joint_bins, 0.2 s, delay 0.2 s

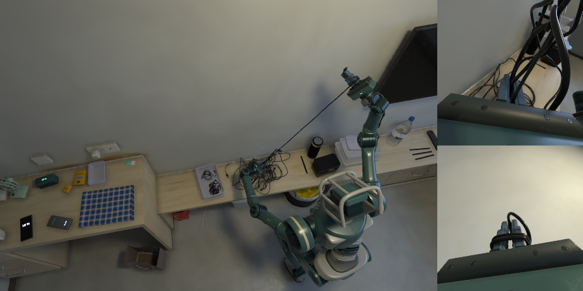R joints 116 21 -22 70 51 -58 -69, 491 -195 1007, 79 44 43, -29 -35 89, 9. L joints 48 17 -43 41 111 -62 -91, 616 70 130, 21 -89 -40, -97 -23 0, 5. Torso joints 182. Base. Camera -151 631 1998, 48 -15 -86, -40 -91 -7

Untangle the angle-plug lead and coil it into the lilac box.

129 129 129 126 130 127 126 0 128 128 128 128 128 128 128 0 128 128 128 128
